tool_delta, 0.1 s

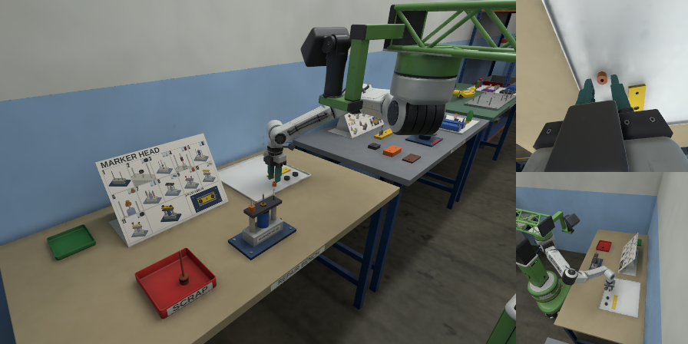R 73 638 1204, 0 100 0, -68 0 74, 32. Base. Camera 1484, 0 45 89, 100 0 0

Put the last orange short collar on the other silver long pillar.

R500500510500500500500 B500500500
